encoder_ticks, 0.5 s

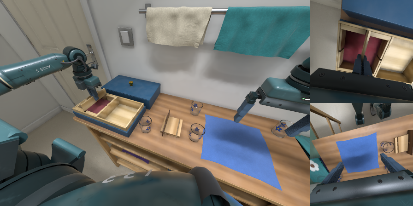R joints 115 48 -93 116 -68 97 -112, 376 -179 202, 0 0 -100, 0 100 0, 110. L joints 104 87 -100 101 -88 94 -165, 381 480 92, -1 0 -100, 0 -100 0, 4. Torso joints 318. Base. Head 22 42. Camera 107 31 433, 69 28 -67, 38 -93 0
3359,2600,991,3368,1275,3151,779,110,3232,3034,910,3203,1043,3119,172,4,318,0,0,2048,2299,2525

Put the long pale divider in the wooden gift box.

3359,2600,991,3368,1275,3151,779,110,3216,3033,902,3202,1037,3095,170,0,318,0,0,2048,2299,2525
